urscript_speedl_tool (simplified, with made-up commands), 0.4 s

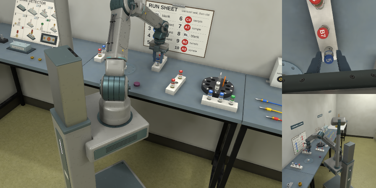R 140 739 1423, 0 100 1, 89 0 -45, 35. Base. Camera 1651, 3 57 82, 100 -5 0

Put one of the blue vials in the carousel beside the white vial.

speedl(in_tool([0.001, 0.000, 0.001, 0.00, 0.00, 0.00]), a=5)
rq_move(255)
set_base([0.000, 0.000, 0.000])
